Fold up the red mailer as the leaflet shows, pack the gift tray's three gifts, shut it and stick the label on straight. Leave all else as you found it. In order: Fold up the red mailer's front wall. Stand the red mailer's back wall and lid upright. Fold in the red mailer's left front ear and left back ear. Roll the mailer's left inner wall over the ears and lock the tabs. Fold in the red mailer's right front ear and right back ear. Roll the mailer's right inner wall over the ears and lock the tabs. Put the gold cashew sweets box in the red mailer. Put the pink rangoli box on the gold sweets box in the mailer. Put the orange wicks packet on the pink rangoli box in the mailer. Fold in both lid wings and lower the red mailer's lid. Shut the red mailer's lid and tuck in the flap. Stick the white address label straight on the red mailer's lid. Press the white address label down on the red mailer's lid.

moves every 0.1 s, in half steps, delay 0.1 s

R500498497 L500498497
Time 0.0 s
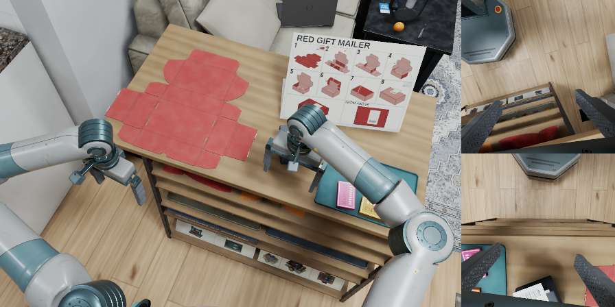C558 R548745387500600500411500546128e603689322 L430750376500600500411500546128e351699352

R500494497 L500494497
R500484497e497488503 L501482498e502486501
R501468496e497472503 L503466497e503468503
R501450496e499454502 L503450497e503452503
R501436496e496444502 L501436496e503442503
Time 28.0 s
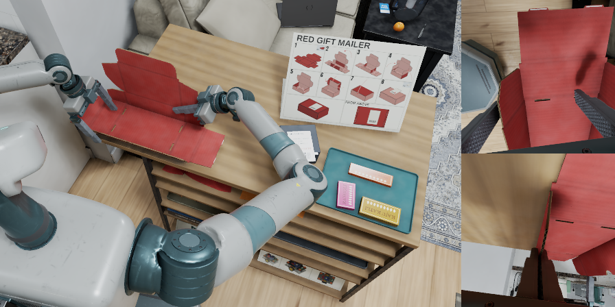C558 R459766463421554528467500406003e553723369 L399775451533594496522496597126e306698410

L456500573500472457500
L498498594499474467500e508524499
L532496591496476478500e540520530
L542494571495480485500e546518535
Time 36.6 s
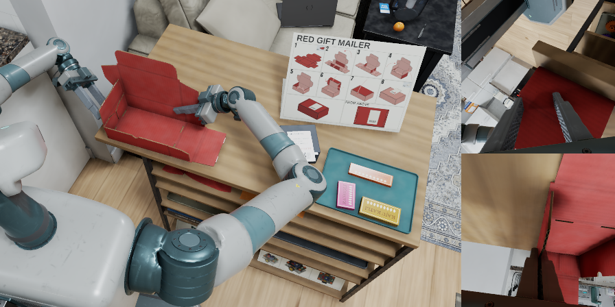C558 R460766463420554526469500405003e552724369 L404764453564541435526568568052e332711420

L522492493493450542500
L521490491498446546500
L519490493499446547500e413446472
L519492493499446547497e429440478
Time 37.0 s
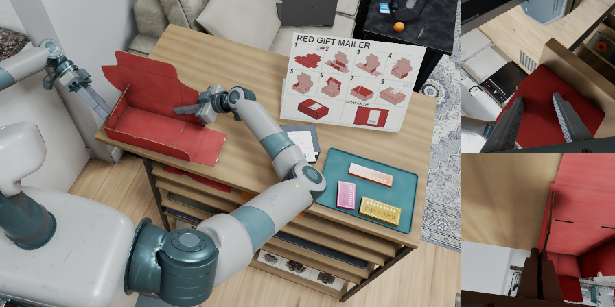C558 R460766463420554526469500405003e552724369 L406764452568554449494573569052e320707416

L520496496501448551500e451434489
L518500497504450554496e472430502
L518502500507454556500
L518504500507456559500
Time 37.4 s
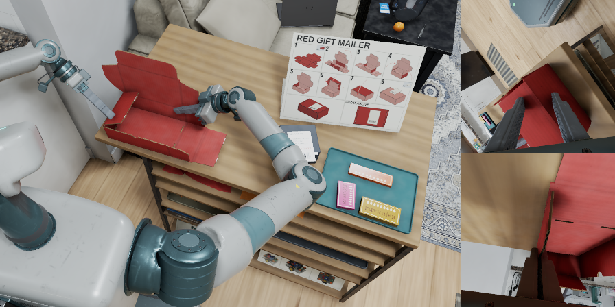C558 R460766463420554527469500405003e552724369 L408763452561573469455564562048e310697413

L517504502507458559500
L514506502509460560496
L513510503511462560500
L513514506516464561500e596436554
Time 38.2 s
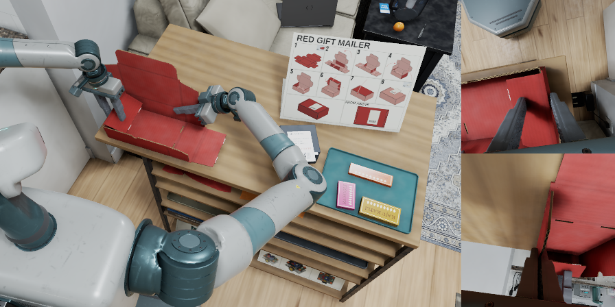C558 R460766463420554527468500405003e552724369 L411768454503600498406504534042e333674427

L500570516
L498566509
L497548500
L496528499498500499485
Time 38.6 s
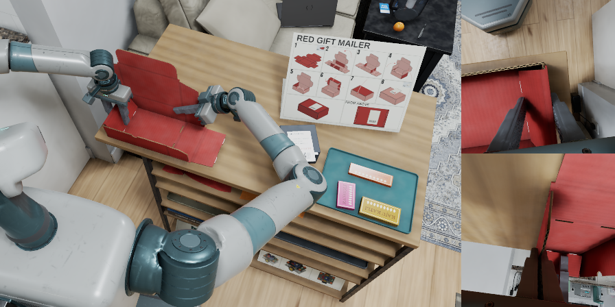C558 R460766463420554527468500405003e552724369 L412777456500600500405500532042e337678429

L493514499500500500500
L493508499500502500490
L489504501500502500490
L485502503500502500490
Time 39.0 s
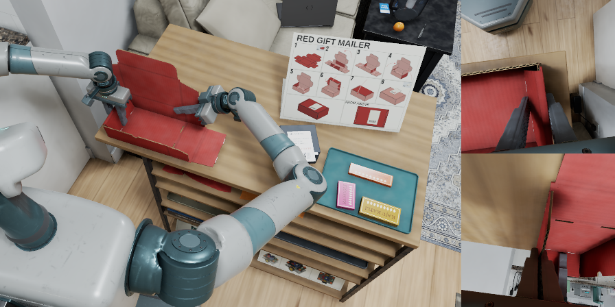C558 R460766463420554527468501405003e552724369 L410778457501600500405501532028e335680428

L482502503500502503490
L485502503500500503490
L486502501502500504490
L490502499502500504490
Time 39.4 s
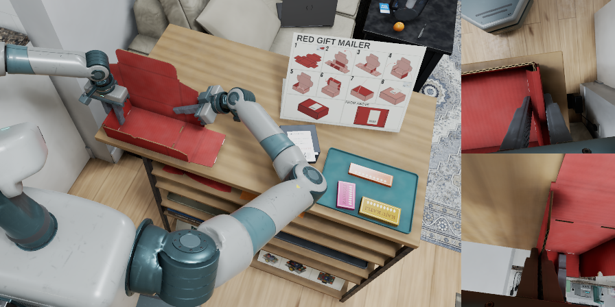C558 R460766463420554527468500405003e552724369 L409778457502600499405502532020e334680428

L493502499502500504490
L496502499500500503491
L496502499500500503492
L498502499500502503494
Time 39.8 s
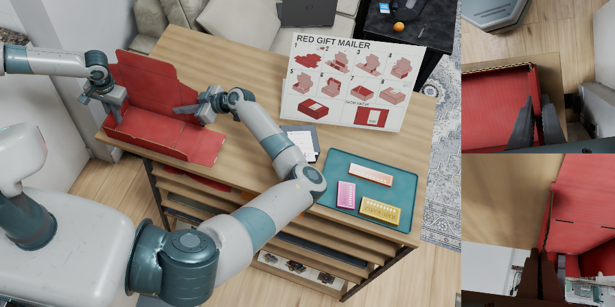C558 R460766463420554527468500405003e552724369 L408778458501600500405501532010e334680427

L500502497500502500495
hold
L503502497500500500500
hold
hold
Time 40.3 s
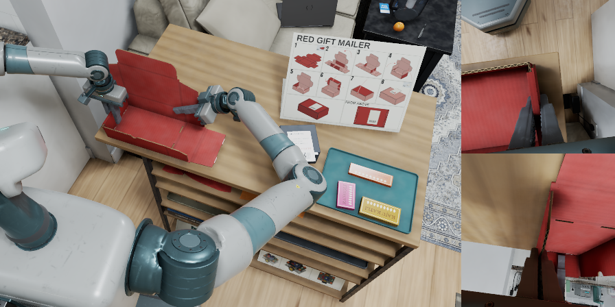C558 R460766463420554527468500405003e552724369 L408778458500600500405500532009e334680428

hold
L503510497e509506502
L503520497e509506502
L503530497e513512503
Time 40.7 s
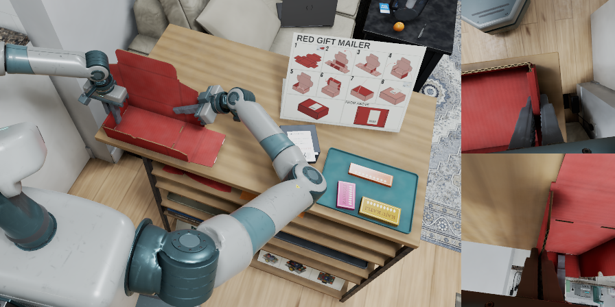C558 R460766463420554527468500405003e552724369 L408778458500600500405500532009e334679428

R497500500500500500510 L501538496e511524502
R497500500 L501540496
hold
hold
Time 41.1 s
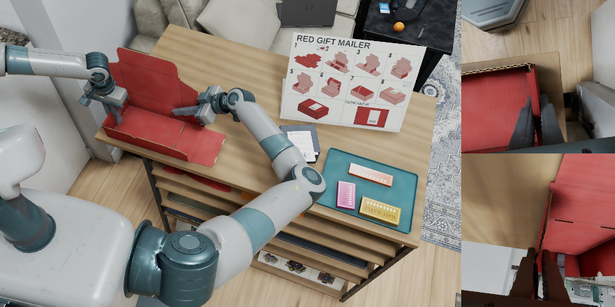C558 R460766463420554527468500405013e552724369 L408779458500600501405500532009e335680428

R500500500498502499509 L500526494
R501498498 L500512494
R507498498500500497516 L500500494
R524502494 L500496494
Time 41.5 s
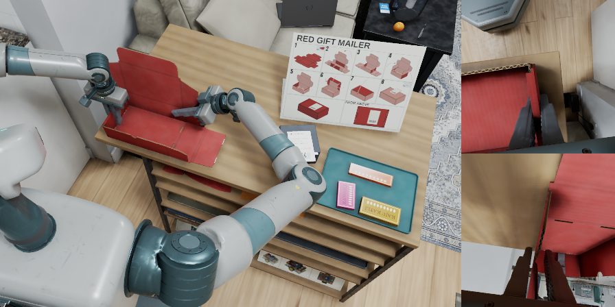C558 R460766463421554528467500406038e552724369 L408780458500600501405500532009e335680428

R547510482501494496531
R579524455498468477500e519470503
R603538427498444459540e516446522 L501496496
R603540409501452450540
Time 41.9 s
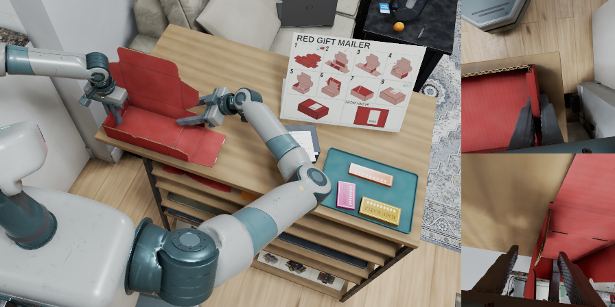C558 R468769459422559521475502403083e555723367 L408779458500600500405500532009e334680428

R583538398505474451529
R542526388509486463500
R502512388507486474500
R474506398503482484500
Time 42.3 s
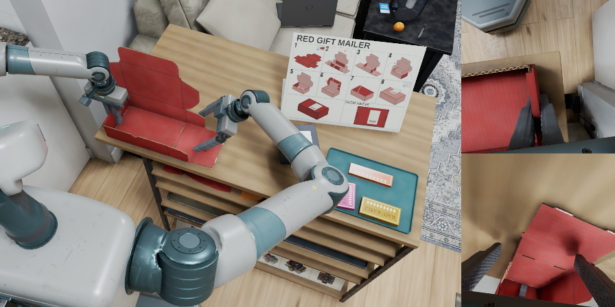C558 R480775441437577511494509401128e565714361 L408779458500600500405500532009e334680428

R463504418501484490500
R462502446498496499500e505504491
R464500471498512506496e504508490
R467498492501524508500e503512487
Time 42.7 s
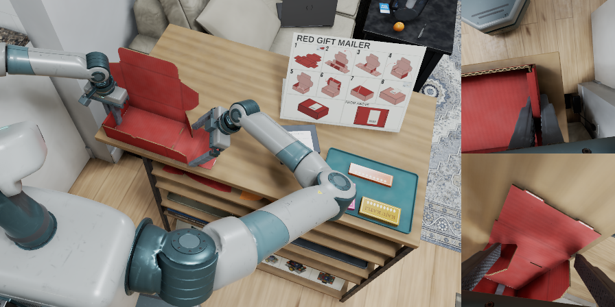C558 R475775432440579508499510401128e567714359 L408779458500600500406500533009e334680428

R470498504501528508478e501512490
R480498517502520504500
R489498528503508503478 L500498497500500500500
R494498534504502501500
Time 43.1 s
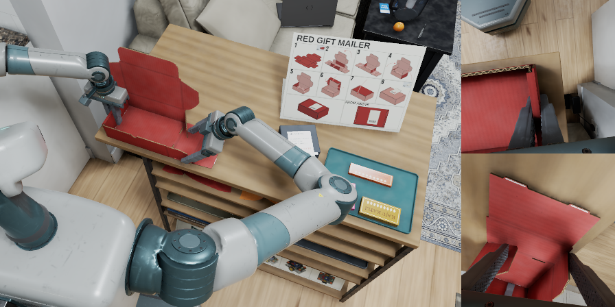C558 R471775433439577517486510402088e568715357 L408779458500600500405500532009e334680428

R494498537506504500483
R487500536504518501500
R477498533504530501495
R462498528503532503500
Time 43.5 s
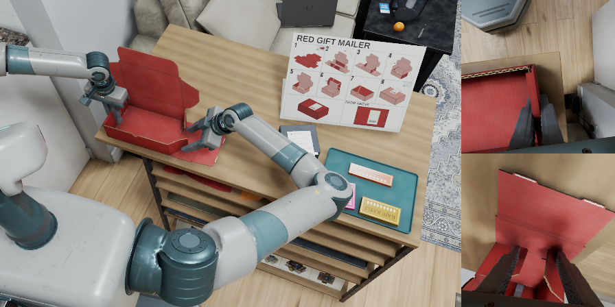C558 R470776439439577521481512403059e565716359 L408779458500600500405500532009e334680428

R451498523500528503506
R442498521500518503500
R439498519502510501530
R443498520500504500500
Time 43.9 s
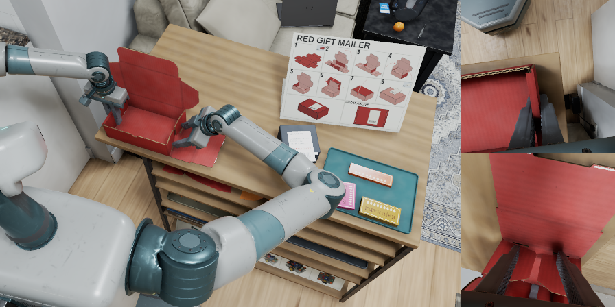C558 R462776443442576530467512406079e562719362 L408779458500600500405500533009e334680428

R449498516500500500510
R461498514497500500500
R474498509
R488498505499500502500
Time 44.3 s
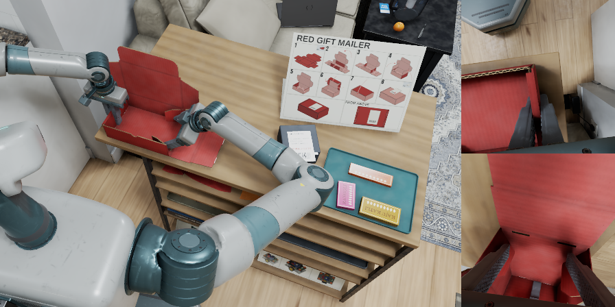C558 R454776446442576530466511406098e556721368 L408779458500600500405500533009e334680428

R503496497497502503468
R535492480488510505500e524488481
R570490462477522509490e548480460
R599490450460540513490
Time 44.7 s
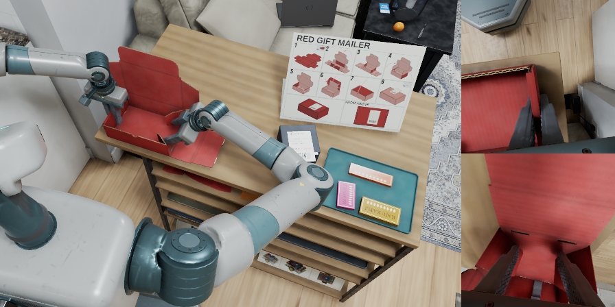C558 R456775445442576528464507407067e556721367 L408779458500600500405500533009e334680428

R611494445449552516460
R615496444440560520460
R610498450440560520485
R580498463456544515500
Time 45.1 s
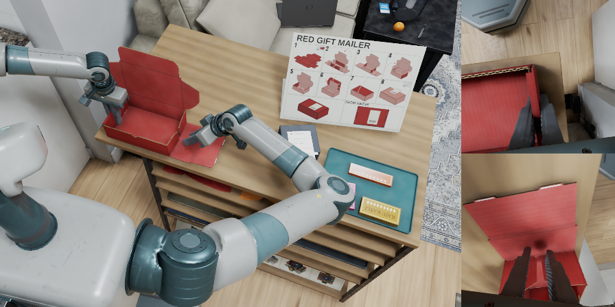C558 R474774437442578524440479423020e567717357 L408779457500600500405500533009e334680428

R544500477
hold
hold
hold
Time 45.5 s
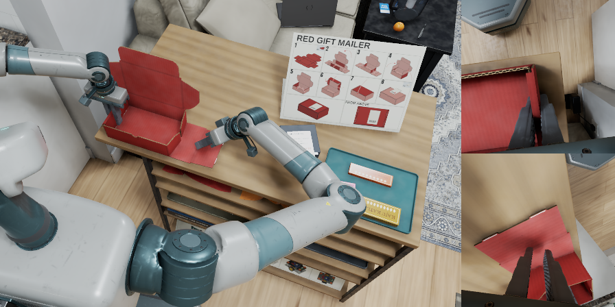C558 R482774433442579520431465437020e571715351 L408779457500600500406500533009e334680428

hold
R498498499500500500500
hold
hold
L497498497
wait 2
R542496479475534502500 L498498499
R584496459448570505500
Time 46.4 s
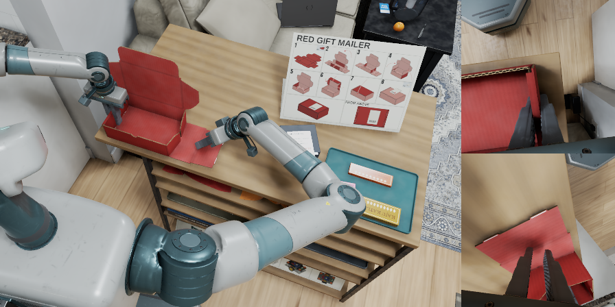C558 R482774433442579520431465437020e571715351 L408779457500600500405500533009e334680428

R614498448431596509500e547460440 L500498500500500497500
R613502449429604512500e543462442 L500498497497500492500
R584502464436594513500e528474458 L498498499495500485500
R550502479449578514500e514486478 L497498500493500478500
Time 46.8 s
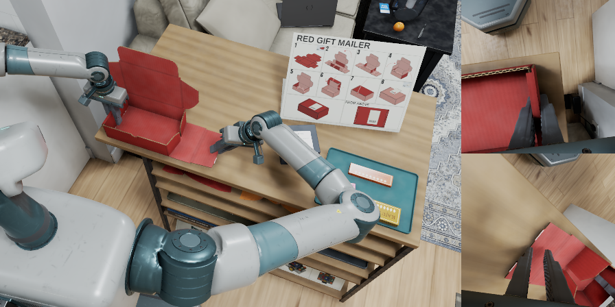C558 R497774427447583519415449485020e578710342 L408779457501600500406501533009e334680427

R514502493467550514500 L496498499493500475500
R487500502485526514500 L496498499493500478500
R457498513502508523500 L497498497495500485500
R434494522511502533500
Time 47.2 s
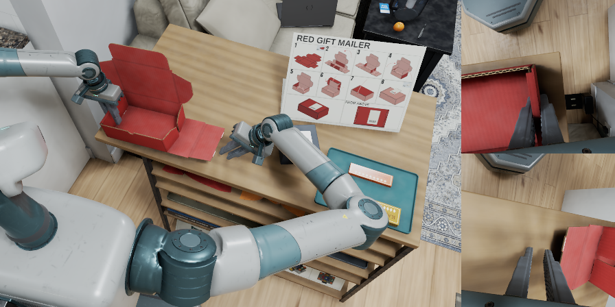C558 R502775425447583518421444526020e580708339 L407779458513599496406514533009e327683425

R415494527514500542500
R409490532516500546505
R407488531514500539500 L498498499500500503500
R404484531512500532514 L503498497502500507500
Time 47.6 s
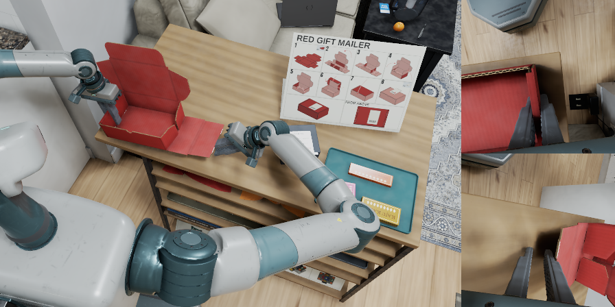C558 R491774429432569523434428523024e577716339 L407779458516599495407517532009e325683424

R403478530509500521500 L511498494502500510500
R400468530505500512513e465520552 L520498489502500510500
R413460528503500505500 L511500494503500515500
R431448522502500504503 L503498497506500518500
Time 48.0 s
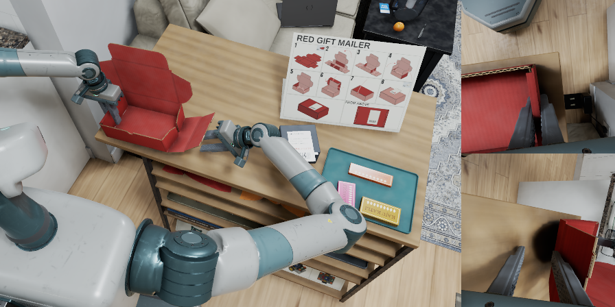C558 R477772434423558526446418519047e572723343 L407779458510599497406511533009e328682425

R437452517 L500498497506500518500
R445456518502500501500
R449470516500500494497
R452482516496500489494
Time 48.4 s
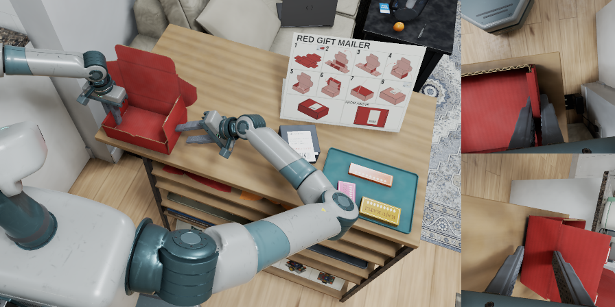C558 R466764437422556527447417519050e569722350 L408779458502600499405502532009e333681427

R458494511493500478500
R464500508489500470500
R471508506486500458500
R480512504484500449500
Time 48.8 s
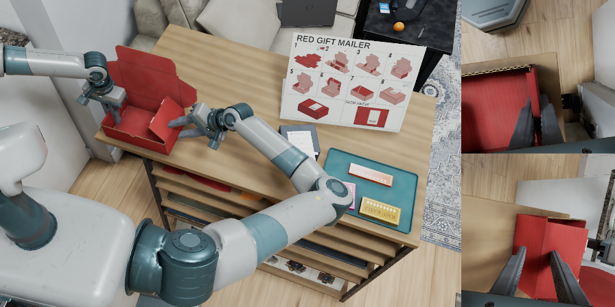C558 R460762440429566524437425522044e564716362 L407779458500600500405500533009e334680427

R489514504480500440500
R493514502477500435500e423428616
R496516502477500432500
R499518502477500429500
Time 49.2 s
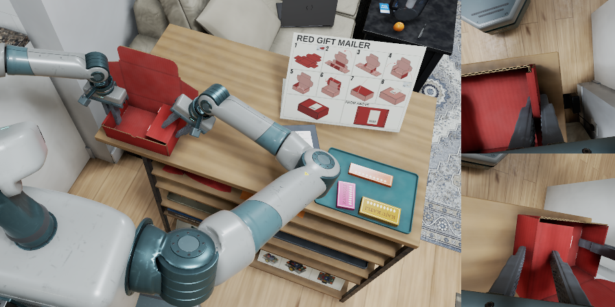C558 R457764440449584517420446527044e557709374 L407779458500600500405500533009e334680427

R500522500477502429500
R501528498480502435497
R503540497484500449500
R503550497489500464497 L501498496499500502500
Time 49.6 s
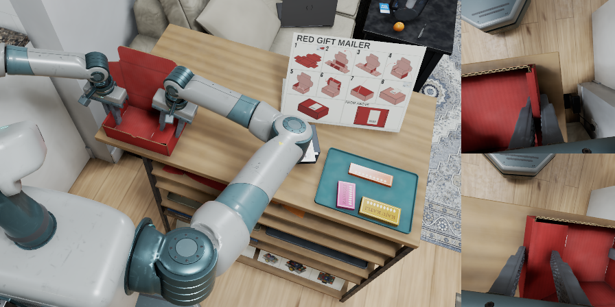C558 R457768441488599504406487533042e535698394 L408779458501600501405500533009e334680427

R503560497
R504558495
R503544497
R504528495500500500487 L503496497
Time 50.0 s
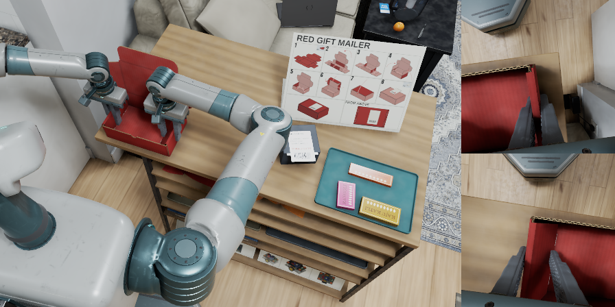C558 R457775441499600500406499533040e530700396 L408779458500600500405500532009e334680428

R508514494
R508510494500500500490
R514508493500500500490e508498497
R518506492500500500490
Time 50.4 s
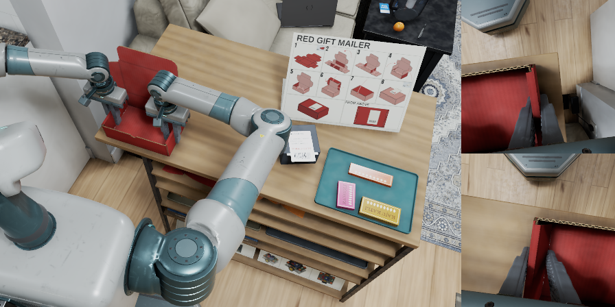C558 R458778440499600500405499533028e531701395 L407780458500600500405499532009e334680428

R519504490498500499490
R518504492500500497490
R514504493498500496490
R511504494498500496490
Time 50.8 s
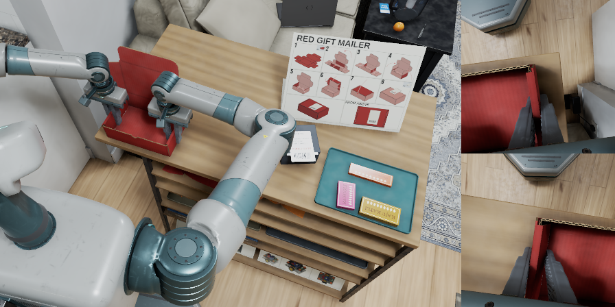C558 R459778440498600501405498532023e533701394 L408779457500600500405500532009e334680428

R508504494497502495490
R507504495497502495490
R507504495498500496491
R504504495498500496493
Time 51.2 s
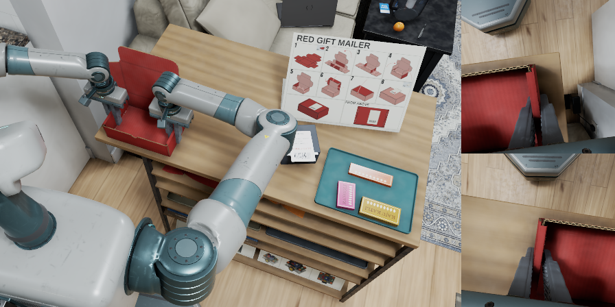C558 R460777439499600501406498533014e533700394 L408779458500600500405500533009e334680428

R503504497498500499495
R500502497500500500495
R500504497
R500512497
R500520497
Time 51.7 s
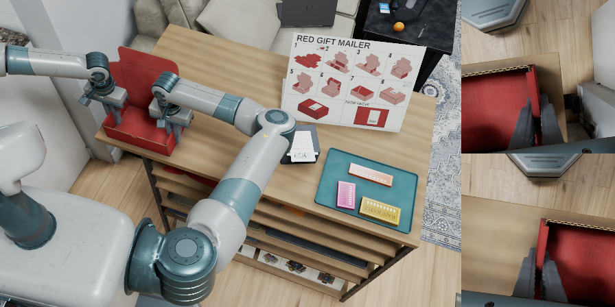C558 R461778439500600500405500533009e533700395 L408779458500600500405500533009e334680428

R500530497
R500538497
R500540497
hold
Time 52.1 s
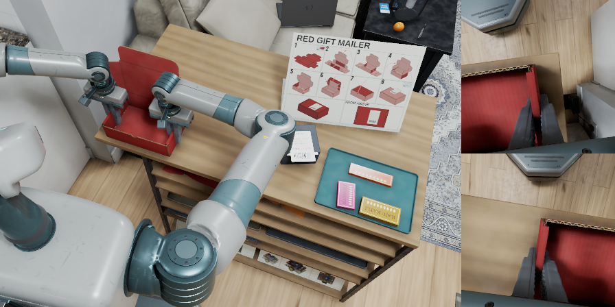C558 R461778439500600500405500532009e533701394 L408779457499600500405499532009e335680428

R500522497
R500504497
R503496503 L506494505
R508492509 L511490512
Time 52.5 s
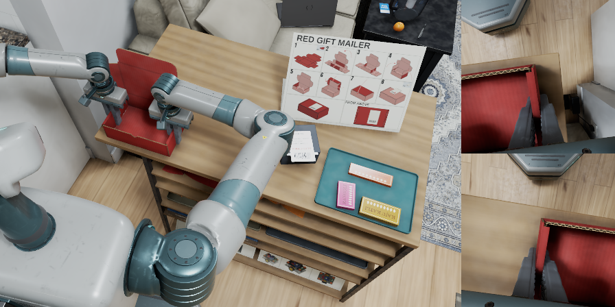C558 R461779439501600501405500532009e532701394 L407779457500600500405500532009e335680428

R516490519 L517488520e525494508
R519490524 L520490525e529494509
R521494531 L523492531
R522496532 L522496532
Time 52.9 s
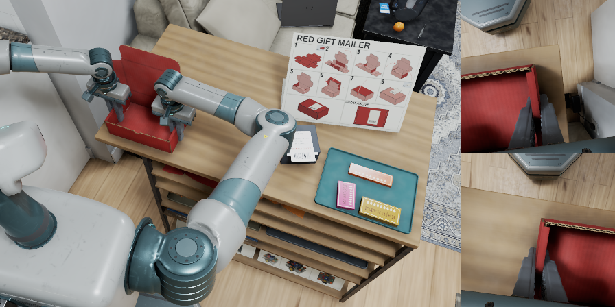C558 R463778443500600500405500532009e533701395 L410778462500600499406500533009e338679429

R519500530 L521500531
R516502524 L517502526
R511504515 L512502516
R505502507500500500517 L506500508501500498517
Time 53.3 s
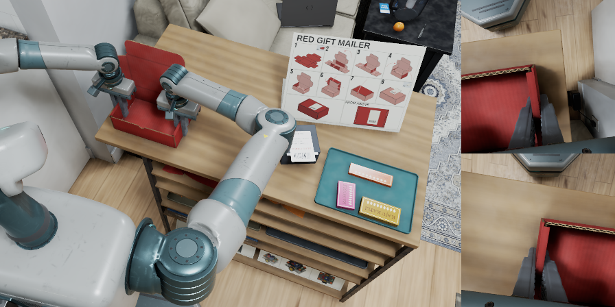C558 R466779448500600500405500532009e532700395 L413779466500600499406500533009e342680430

hold
R501498498 L501498498
hold
R501494498 L500494497
R501460498e500474506 L501460498
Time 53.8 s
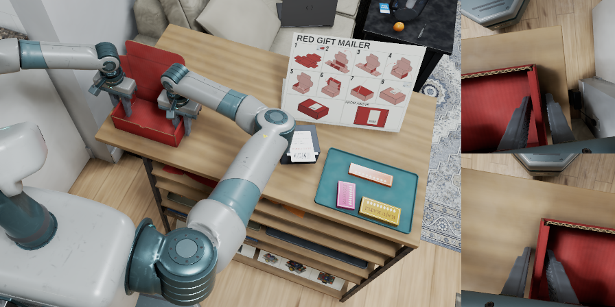C558 R466779449500600500405500532026e532701395 L413779467500600500406500533026e342681430

R501418498e506452508 L501418498
R501390498e505436512 L501390498
R501388496500502500497 L500388497502500501497
R498414496497500495500 L501414496502500507500
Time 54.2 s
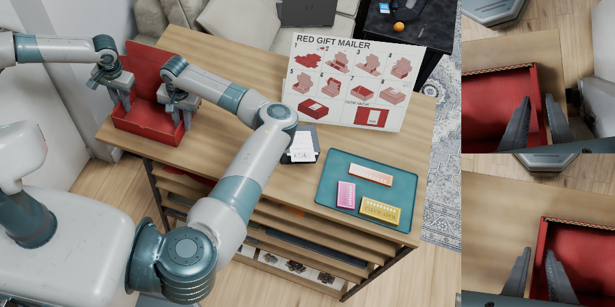C558 R466769449500600500405500532026e533695396 L414769467500600500405500533026e341675430

R497448497496500489484 L503448497504500511485
R494480500495500488500 L505480497504500514500
R497498500495500488492 L505498497504500514494
R498512499495500490500 L504512495
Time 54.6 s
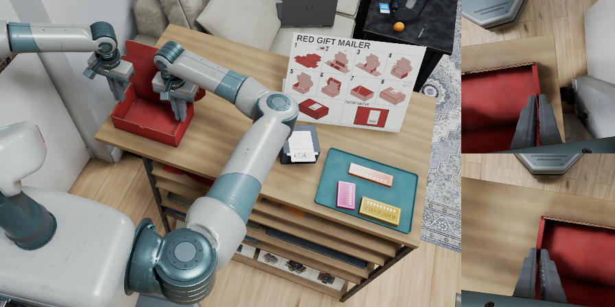C558 R466759449505600499406505533000e530688399 L414759467495600502406495533000e344668430

R497522497 L503522497
R500526497500500497500 L501528496
R500528497 L500528497
R500522497 L500520497
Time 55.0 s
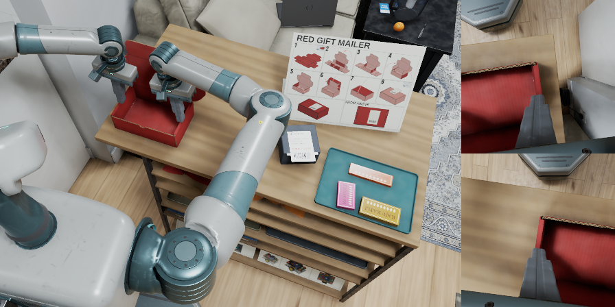C558 R466762449508600497406509532000e528689399 L414762467492600503406491533000e346670431

R500520497 L500518497
hold
hold
L498516499
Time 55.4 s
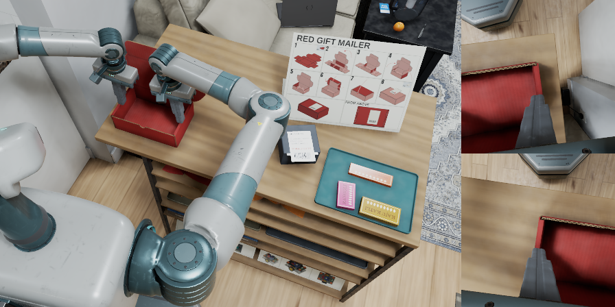C558 R465762449508600498406509533000e527690399 L415763466492600503406491533000e346671431

hold
hold
R503498497500500503500 L495496496498500496500
R508476494502498507500 L490474496497502492500e476488495
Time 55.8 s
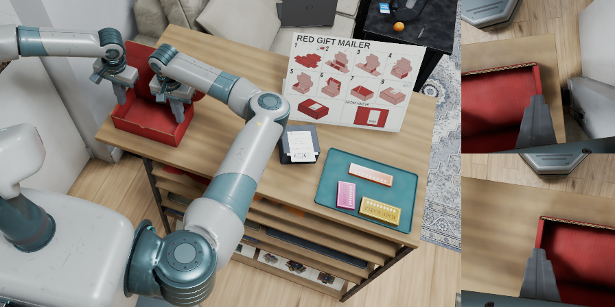C558 R465762449508600498406509533000e528690399 L415763466492600503406491533000e346671431

R530444484502486507500 L476450497495520485500e444480486
R560416470502472507511 L462428498494542479510e423474479
R599412453499456504500 L450422499495560475507e409478471
R628428441497444503535 L445428503497568473500
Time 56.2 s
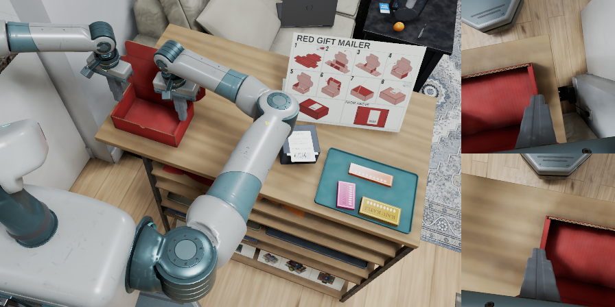C558 R469757448505600499404505527000e534687397 L412758467498600501409498541009e338668429

R649450436499438502500e627464414 L444442510500572476500
R657464435499438502522 L442454516503572476510
R660474432499442502500 L442462518505572476500
R659480426496446502514 L439466519507572477507
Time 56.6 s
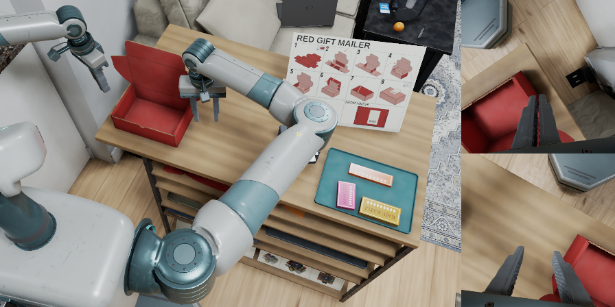C558 R494746437504600501400504491057e559679380 L401747469514599498436511576014e320667422

R658488425497450500500 L437466517508572475500
R657496422497454500505 L436468519508572475505
R657502422497458500500e587492369 L436470519508572475500e461516474
R659506423499462502500 L440472517510570477505e473514485
